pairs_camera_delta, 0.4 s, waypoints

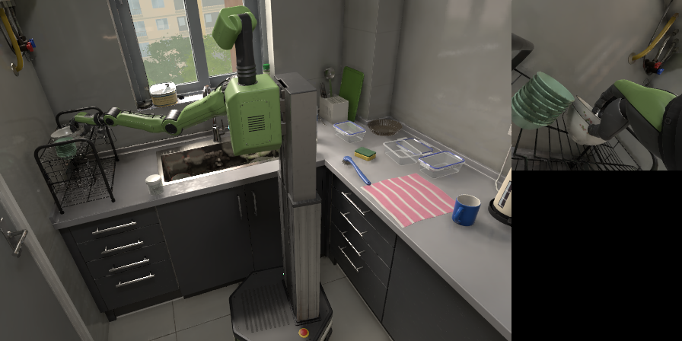R -836 -182 1562, -59 55 59, -79 -56 -27, 22, tips 15 28 124, 21 66 126, 4 65 125, -12 66 121. Base. Camera 1710, -8 -86 -51

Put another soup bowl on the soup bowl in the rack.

position x=+2 y=-3 z=-4 rotation rx=+0.3 ry=+0.2 rz=-0.4 grip=+1 thumb thumb_x=+0 thumb_y=+0 thumb_z=+0 index index_x=+0 index_y=+0 index_z=+0 middle middle_x=+0 middle_y=+0 middle_z=+0 ring ring_x=+0 ring_y=+0 ring_z=+0 | base forward=+0 left=+0 turn_left=+0.0
